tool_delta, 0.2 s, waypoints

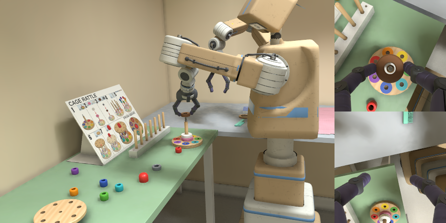R 247 293 1563, 0 100 0, 79 0 -61, 60, tips 0 -38 146, 0 38 146. L 60 347 1339, -6 85 52, 99 0 13, 38, tips 0 27 146, 0 -27 146. Base. Camera 495, -2 24 97, 100 7 0

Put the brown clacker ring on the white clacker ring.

R500500500500500500501t500500500i500500500 L487499521500500500485t500489497i500514496 B500500500
